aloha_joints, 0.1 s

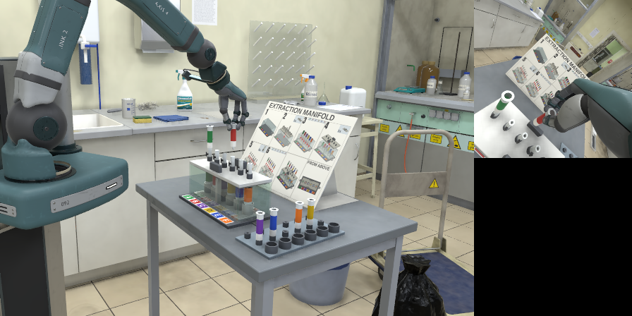R joints -67 12 114 14 1, 256 504 237, 1 5 -100, 40 91 5, 6, tips 15 36 124, 24 55 125, 6 58 125. Torso joints 670. Base. Camera 827 -632 464, -43 87 -25, 89 45 3
[-1.170, 0.210, 1.993, 0.240, 0.018, 0.06, 0.015, 0.036, 0.124, 0.024, 0.055, 0.125, 0.006, 0.058, 0.125, 0.670, 0.000, 0.000, 0.000]

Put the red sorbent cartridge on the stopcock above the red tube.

[-1.238, 0.162, 2.044, 0.237, 0.016, 0.00, 0.017, 0.051, 0.119, 0.022, 0.048, 0.123, 0.006, 0.052, 0.122, 0.670, 0.000, 0.000, 0.000]
